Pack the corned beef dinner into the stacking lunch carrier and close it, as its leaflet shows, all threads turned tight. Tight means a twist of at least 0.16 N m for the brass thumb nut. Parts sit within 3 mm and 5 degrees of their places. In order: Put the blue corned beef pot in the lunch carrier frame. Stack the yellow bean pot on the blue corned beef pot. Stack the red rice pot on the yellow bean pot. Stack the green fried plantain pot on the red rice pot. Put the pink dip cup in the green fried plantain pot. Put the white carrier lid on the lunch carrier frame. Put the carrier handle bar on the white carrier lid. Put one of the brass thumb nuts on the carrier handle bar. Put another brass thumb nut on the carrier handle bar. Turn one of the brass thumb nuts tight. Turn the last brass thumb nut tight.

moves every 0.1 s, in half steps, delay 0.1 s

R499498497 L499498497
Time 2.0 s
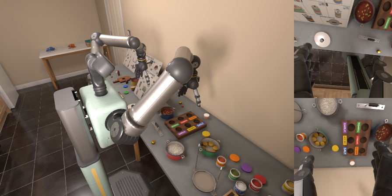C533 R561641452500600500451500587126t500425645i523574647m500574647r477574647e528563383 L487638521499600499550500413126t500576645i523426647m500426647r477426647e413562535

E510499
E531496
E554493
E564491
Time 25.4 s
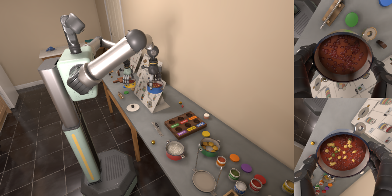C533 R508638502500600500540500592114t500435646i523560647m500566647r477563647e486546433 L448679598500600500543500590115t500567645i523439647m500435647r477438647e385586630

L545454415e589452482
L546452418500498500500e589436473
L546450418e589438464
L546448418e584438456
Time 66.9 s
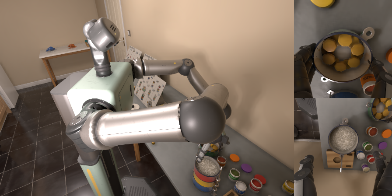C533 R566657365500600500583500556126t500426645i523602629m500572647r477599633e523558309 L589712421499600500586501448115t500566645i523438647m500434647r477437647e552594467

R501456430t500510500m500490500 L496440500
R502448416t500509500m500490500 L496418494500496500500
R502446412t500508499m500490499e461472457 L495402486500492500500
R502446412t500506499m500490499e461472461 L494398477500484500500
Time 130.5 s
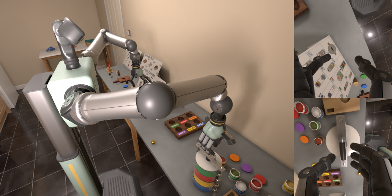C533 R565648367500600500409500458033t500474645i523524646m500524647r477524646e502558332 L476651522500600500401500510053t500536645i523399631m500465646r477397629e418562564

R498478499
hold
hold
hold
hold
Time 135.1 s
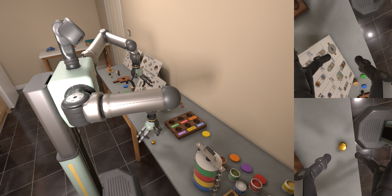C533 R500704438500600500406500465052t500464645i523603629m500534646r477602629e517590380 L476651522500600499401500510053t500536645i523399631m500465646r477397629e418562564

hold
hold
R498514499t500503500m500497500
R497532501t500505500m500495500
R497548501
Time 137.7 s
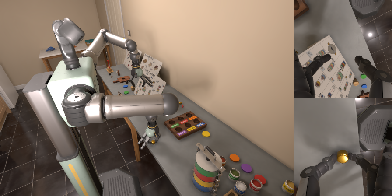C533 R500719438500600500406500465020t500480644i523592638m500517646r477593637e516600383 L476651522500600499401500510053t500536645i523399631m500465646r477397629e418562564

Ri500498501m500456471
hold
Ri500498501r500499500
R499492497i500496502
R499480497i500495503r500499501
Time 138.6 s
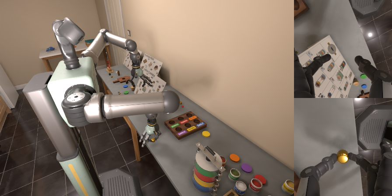C533 R500712438500600500406500465020t500480644i523583643m500517646r477585642e517595382 L476651522500600499401500510053t500536645i523399631m500465646r477397629e418562564

R528408486500478500500i500496502r500499500
R543412480500466500500r500498501e497424469
R555416475500456500500t500530485i500497501r500496502
R559422475500452500500
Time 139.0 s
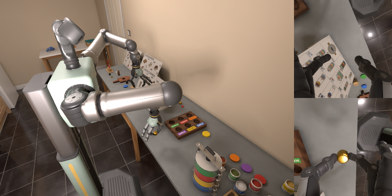C533 R507690435500600500416500446020t500480644i523578645m500517646r477583643e517576373 L476651522500600499401500510053t500536645i523399631m500465646r477397629e418562564

R563426473500448500500
R566428470500446500500
R568430471500446500500
R568432471500446500500
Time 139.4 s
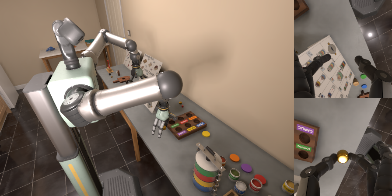C533 R522674429500600500443500418020t500480644i523578645m500517646r477580644e514564364 L476651522500600499401500510053t500536645i523399631m500465646r477397629e418562564

R568430471500444500500e481448485
R569430469500444500500
R568432471500444500500
R571430470500444500500e488476493
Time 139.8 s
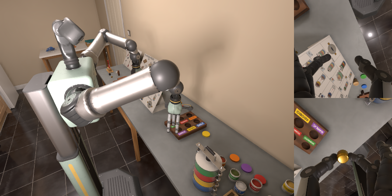C533 R535661424500600500477500403020t500480644i523578645m500517646r477580645e510555361 L476651522500600500401500510053t500536645i523399631m500465646r477397629e418562564

R571430470501444498500e491482500
R568434471501444498500e487474511
R557442474498450499500e490476519
R542456482498464499500e498492517
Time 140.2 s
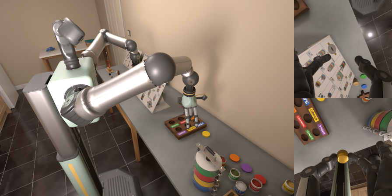C533 R552644416500600500523500403020t500480644i523578645m500517646r477580645e507548361 L476651522500600500401500510053t500536645i523399631m500465646r477397629e418562564

R525472488500478500500e501502510
R508488493500490500500
hold
hold
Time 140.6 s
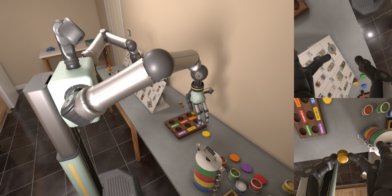C533 R557639415499600500537500407020t500480644i523578645m500517646r477580645e506548362 L476651522500600500401500510053t500536645i523399631m500465646r477397629e418562564

hold
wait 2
R496500498
hold
hold
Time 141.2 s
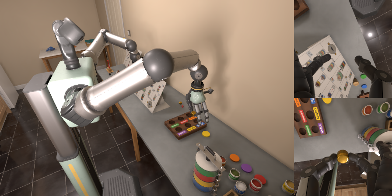C533 R557640415500600500537500407020t500480644i523578645m500517646r477580645e506548362 L476651522500600500401500510053t500536645i523399631m500465646r477397629e418562564

hold
B502500496
B508499485
B516499469
B523498454
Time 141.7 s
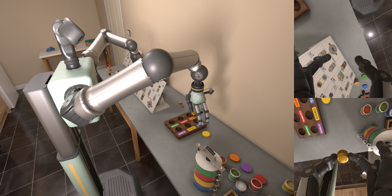C533 R557639412500600500535500406020t500480644i523578645m500517646r477580645e507548360 L478651521500600499401500512053t500536645i523399631m500465646r477397629e422562563

B528497443
B533496435
B535496432
B533496434
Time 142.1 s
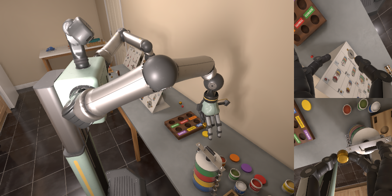C533 R566640387499600500519500402020t500480644i523578645m500517646r477580645e507548345 L506651508500600499404500528053t500536645i523399631m500465646r477397629e458562559

B531496437
B526497446
B520498458
B512499475
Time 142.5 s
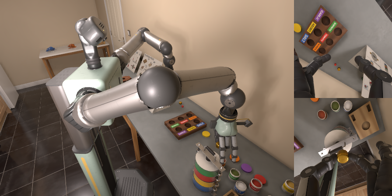C533 R570640357500600500500500400020t500480644i523578645m500517646r477580645e504548327 L534651487499600500411500546053t500536645i523399631m500465646r477397629e495562547

hold
hold
hold
hold
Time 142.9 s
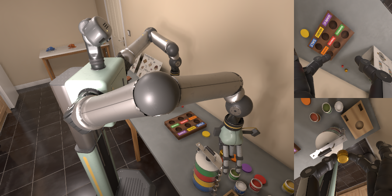C533 R570640350500600500496500400020t500480644i523578645m500517646r477580645e502548323 L539651482499600500413500550053t500536645i523399631m500465646r477397629e504562543

hold
hold
hold
hold
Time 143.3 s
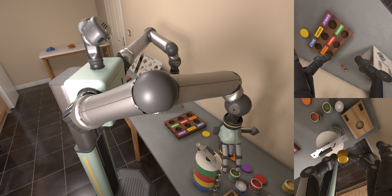C533 R570640351499600500496500400020t500480644i523578645m500517646r477580645e503548323 L540651482499600500413500550053t500536645i523399631m500465646r477397629e504562543

hold
hold
L507512515
L520528530
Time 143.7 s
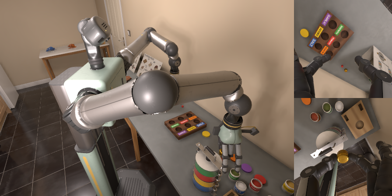C533 R570639351500600500496500400020t500480644i523578645m500517646r477580645e503548323 L539651482500600500413500550053t500536645i523399631m500465646r477397629e504563544

L530544551
L535554565500502500500
L538560573
L536560575e491528515
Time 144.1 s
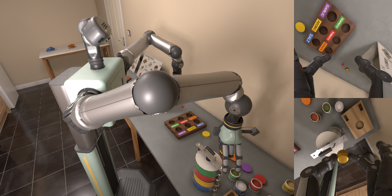C533 R570640351500600500496500400020t500480644i523578645m500517646r477580645e503548323 L547662494499600499414499551053t500536645i523399631m500465646r477397629e502571548

L534558577e493522510
L534556579502502498500e495526510
L532558581e497538510
L530556579e500534506
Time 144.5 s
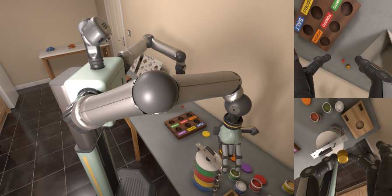C533 R570639351500600500496500400020t500480644i523578645m500517646r477580645e502548323 L555675512499600500414499551053t500536645i523399631m500465646r477397629e500577551

L528558580e502536504
L528554578e504542504
L524558580500500498500e508538499
L520560578e510536497
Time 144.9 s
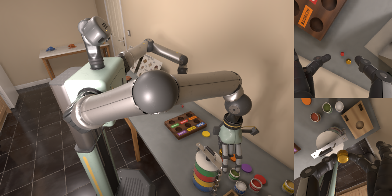C533 R570639351500600500496500400020t500480644i523578645m500517646r477580645e503548323 L562688530499600499414499551053t500536645i523399631m500465646r477397629e500585552

L518562576500498498500
L514560571
L512548557502498498500
L507534541502498498500
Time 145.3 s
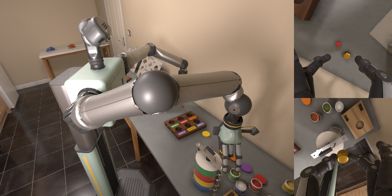C533 R570640351500600500496500400020t500480644i523578645m500517646r477580645e502548323 L566702547499600499414499550053t500536645i523399631m500465646r477397629e504592549

L502516520
hold
hold
hold
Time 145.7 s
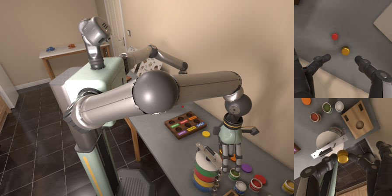C533 R570640351500600500496500400020t500480644i523578645m500517646r477580645e502548323 L567706551499600500413500550053t500536645i523399631m500465646r477397629e504593549

hold
hold
L496512502t500496500i500498498m500503500
L494530506t500495500m500505500
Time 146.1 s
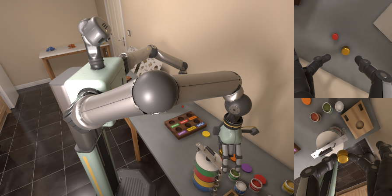C533 R570640351500600500496500400020t500480644i523578645m500517646r477580645e502548323 L567707551500600500413500550052t500535645i523399631m500466646r477397629e505594549

L491546509t500495500
L493554510t500496500i500498498m500505500
L494548506t500493498i500499499m500510498r500502502
L496532500t500498500i500498498m500501500r500500501
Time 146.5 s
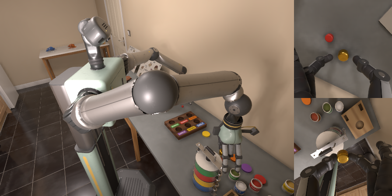C533 R570640351500600500496500400020t500480644i523578645m500517646r477580645e502548323 L566717553499600500413499550042t500531645i523400631m500471646r477397629e507598547

L496514500i500496497m500499501
Lm500497501
L496502498t500502501i500498498
Lr500498498
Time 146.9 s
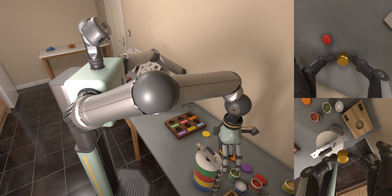C533 R570640351500600500496500400020t500480644i523578645m500517646r477580645e502548323 L566720553500600500413500550037t500528645i523397629m500473646r477399631e508600546

Lt500500501m500501501r500498498
Lt500496500m500504500
hold
Lt500495500m500505500
Lt500495500m500505500
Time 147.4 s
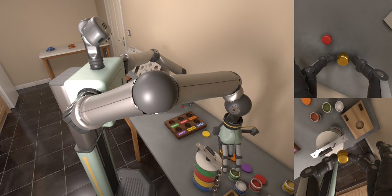C533 R570640351500600500496500400020t500480644i523578645m500517646r477580645e503548323 L566720553499600500413499550034t500527645i523398629m500476646r477399631e508600546

Lt500495500m500504500
Lt500495500m500505500
Lt500495500m500505500
Lt500495500m500505500
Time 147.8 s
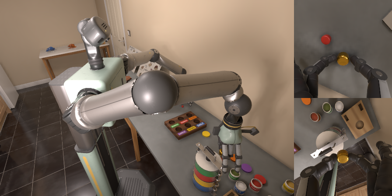C533 R570640351500600500496500400020t500480644i523578645m500517646r477580645e503548323 L566720553499600500413499550027t500525645i523398629m500481647r477399631e508600545

Lt500494500m500505500
Lm500500499
Lt500492497i500501501m500510496r500499499
Lt500480492i500505504m500528486r500501501
L500504496498500498500t500470485i500506505m500542474r500504503
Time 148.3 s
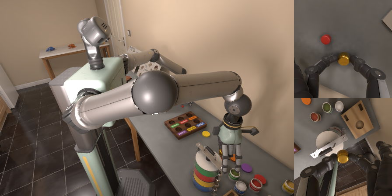C533 R570640351500600500496500400020t500480644i523578645m500517646r477580645e503548323 L565720553499600501413499550023t500523645i523398630m500483646r477400631e508600545

Lt500468483i500506505m500543471r500506505
Lt500468484i500506505r500507505
Li500506505r500506505
Lt500470485i500507505m500543471r500506504
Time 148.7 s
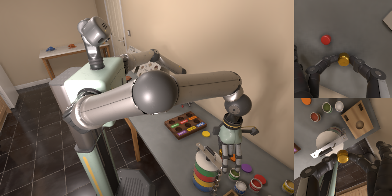C533 R570640351500600500496500400020t500480644i523578645m500517646r477580645e503548323 L566720553499600500413499550019t500521644i523405636m500484645r477407637e508601545

Li500506504r500506504
L500498498
L500488498i500504502r500504502
L500472498
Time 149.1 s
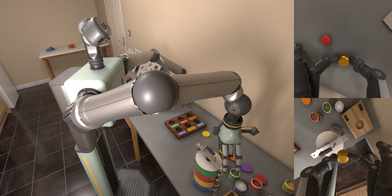C533 R570640351500600500496500400020t500480644i523578645m500517646r477580645e502548323 L566720553499600500413499550019t500521644i523412640m500484645r477413641e508600546

L498448498t500474489i500505503m500537478r500504502
L496428494t500480492i500507504m500530485r500507503
L494414477500506500500t500486496m500522491r500507503
L491410455500512500500t500483494i500503501m500526488
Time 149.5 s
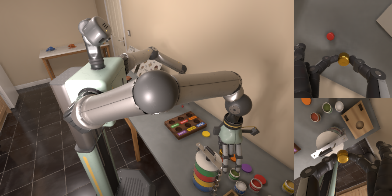C533 R570640351500600500496500400020t500480644i523578645m500517646r477580645e502548323 L566710553500600500413500550020t500521644i523417643m500484646r477417643e504596549

L493418431500518500500t500479492m500531484r500504501
L493430415500522502500t500476489m500535480r500502501
L493442407500522502500t500473487i500502500m500539476
L494448401500524500500t500470485m500542472r500499500
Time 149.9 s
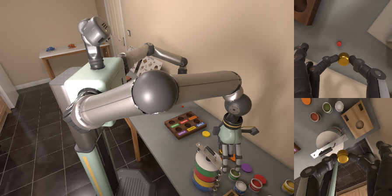C533 R570639351500600500496500400020t500480644i523578645m500517646r477580645e502548323 L565693539500600499420500560020t500522644i523420644m500484646r477424645e499590552

L494454399500524500500t500470485m500544470
Rm500456470r500498500 L494458399500524502500
L494458397500524502500e540478471
L494460397500524500500e541474469
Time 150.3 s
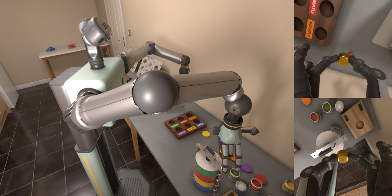C533 R570640351500600500496500400020t500480644i523578645m500517646r477579645e502548323 L564683518500600500432500574019t500521644i523423645m500484646r477423645e503586550

L492462399500522500500e545464459
L492460397500522500500e548460454
L494460397500524500500e548456448
L492462397500524500500e549458442
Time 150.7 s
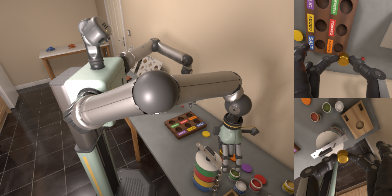C533 R570640351500600500496500400020t500480644i523578645m500517646r477578645e502548323 L563674493500600500448500586019t500521644i523423645m500484646r477423645e514576539

L492462399500524502500
L494460397498524502500e545464433
L494462399498522500500e540456429
L492462397500524500500e538460425
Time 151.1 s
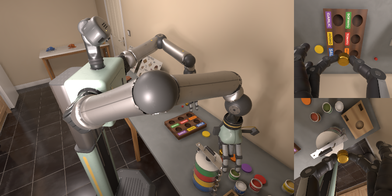C533 R570640351500600500496500400020t500480644i523578645m500517646r477578645e503548323 L562666471499600500465500594019t500521644i523423645m500484646r477423645e523567525

L490462399500524500500e536472423
L492462399498522500500e532476422
L494462399498522500500e525464416
L494462399500524500500e517454405
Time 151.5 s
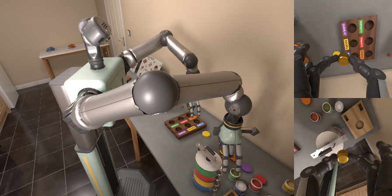C533 R570640351500600500496500400020t500480644i523578645m500517646r477578645e502548323 L561659451500600500480500598019t500521644i523423645m500484646r477423645e529562513

L494462399500524500500e515466407
L492464399498524500500e513478411
L492466397498524500500
L494466399500522500500
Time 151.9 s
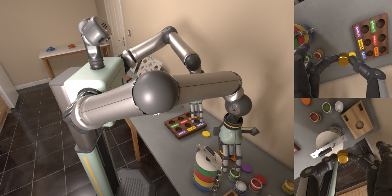C533 R570640351500600500496500400020t500480644i523578645m500517646r477578645e502548323 L559650426499600500500500600019t500521644i523423645m500484646r477423645e532553488

L494466399500520500500
L496470397498520500500
L498476398498518498500e488494397
R498500502 L500486398498512498500e482500392
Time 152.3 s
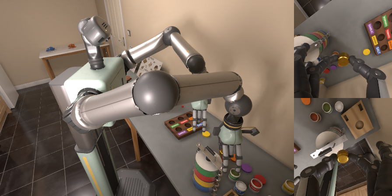C533 R570640351500600500496500400020t500480644i523578645m500517646r477578645e502548323 L559644406499600500514500599019t500521644i523423645m500484646r477423645e531552472

R500518506 L505504408500504500500
R499536510 L510524429500496500500
R501546510 L509540461
R500542506 L503542490
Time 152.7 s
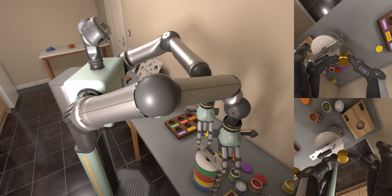C533 R570645351500600500496500400020t500480644i523578645m500517646r477578645e505552323 L561646384499600501518500598019t500521644i523423645m500484646r477423645e528556449

R498524506 L500526504
hold
hold
R496496500
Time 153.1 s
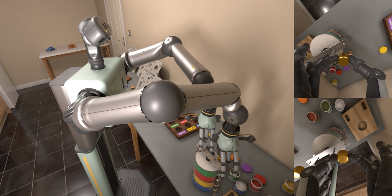C533 R571650352499600500496500400020t500480644i523578645m500517646r477578645e505553323 L561651384499600500518500598019t500521644i523423645m500484646r477423645e529558449

hold
hold
R500498504 L500500506
R500496506 L497500508
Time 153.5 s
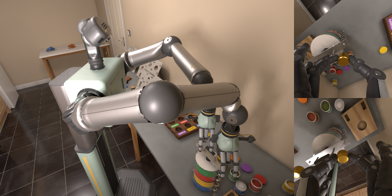C533 R570650351500600500496500400020t500480644i523578645m500517646r477578645e505553323 L561651384500600500518500598019t500521644i523423645m500484646r477423645e529558449

hold
hold
R498498502
hold
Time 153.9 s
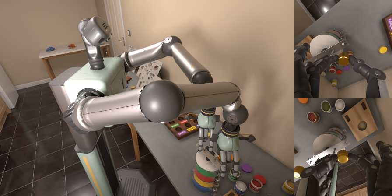C533 R571650352500600500496500400020t500480644i523578645m500517646r477578645e506553323 L561651384500600500518500598019t500521644i523423645m500484646r477423645e529558449

R500506500 L496504504
R502518498 L490516505
R504530494e516534497 L484528505
R507538492e518542495 L480536502
